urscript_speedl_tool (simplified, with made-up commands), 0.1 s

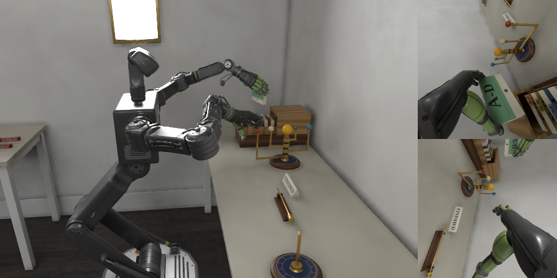R 176 516 1317, 64 69 -32, 46 -1 89, 96, tips 15 -36 106, 21 129 107, 4 131 108, -12 131 105, -31 124 85. L 273 464 1867, 70 65 30, -39 -1 92, 96, tips 16 20 119, 21 -115 119, 5 -115 122, -12 -108 121, -28 -105 102. Base. Camera 803, -1 37 93, 100 1 0

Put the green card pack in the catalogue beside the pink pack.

right: speedl(in_tool([0.000, 0.000, 0.000, 0.00, 0.00, 0.00]), a=5)
right: rq_move(0)
right: set_thumb([0.000, 0.000, 0.000])
right: set_index([0.000, 0.000, 0.000])
right: set_middle([0.000, 0.000, 0.000])
right: set_ring([0.000, 0.000, 0.000])
right: set_little([0.000, 0.000, 0.000])
left: speedl(in_tool([0.071, 0.068, 0.017, 0.10, 0.01, 0.09]), a=5)
left: rq_move(0)
left: set_thumb([0.000, 0.000, 0.000])
left: set_index([0.000, 0.000, 0.000])
left: set_middle([0.000, 0.000, 0.000])
left: set_ring([0.000, 0.000, 0.000])
left: set_little([0.000, 0.000, 0.000])
set_base([0.000, 0.000, 0.00])
